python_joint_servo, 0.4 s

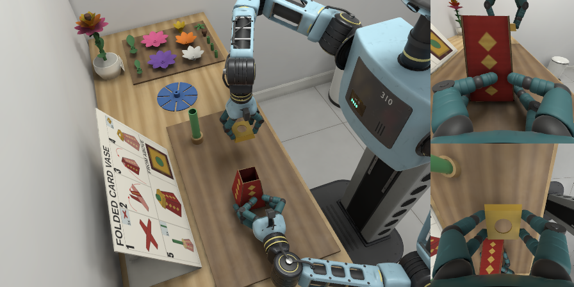R joints 112 53 -110 123 100 -82 -111, 393 -177 128, 0 -1 -100, -100 5 0, 52, tips 19 -32 130, 19 36 131, -19 36 131, -19 -33 131. L joints 16 29 -28 93 -69 71 -172, 422 23 54, -10 -98 -18, -100 10 0, 12, tips 19 14 109, 19 -14 109, -19 -64 130, -19 27 135. Torso joints 599. Base. Camera 622 430 882, -14 -60 -78, -95 31 -7
right.servo_j([1.960, 0.930, -1.915, 2.143, 1.744, -1.435, -1.934])
right.gripper.move(0.052)
right.move_thumb(0.019, -0.032, 0.130)
right.move_index(0.019, 0.036, 0.131)
right.move_middle(-0.019, 0.036, 0.131)
right.move_ring(-0.019, -0.033, 0.131)
left.servo_j([0.276, 0.512, -0.491, 1.626, -1.206, 1.235, -3.010])
left.gripper.move(0.012)
left.move_thumb(0.019, 0.014, 0.109)
left.move_index(0.019, -0.014, 0.109)
left.move_middle(-0.019, -0.064, 0.130)
left.move_ring(-0.019, 0.027, 0.135)
torso.move(0.599)
base.move(0.000, 0.000, 0.000)

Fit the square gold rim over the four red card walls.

right.servo_j([1.979, 0.573, -1.806, 1.895, 1.887, -1.462, -1.801])
right.gripper.move(0.037)
right.move_thumb(0.019, -0.020, 0.128)
right.move_index(0.019, 0.015, 0.127)
right.move_middle(-0.019, 0.016, 0.128)
right.move_ring(-0.019, -0.014, 0.127)
left.servo_j([0.276, 0.512, -0.491, 1.625, -1.207, 1.235, -3.010])
left.gripper.move(0.013)
left.move_thumb(0.019, 0.015, 0.109)
left.move_index(0.019, -0.015, 0.108)
left.move_middle(-0.019, -0.057, 0.132)
left.move_ring(-0.019, 0.016, 0.133)
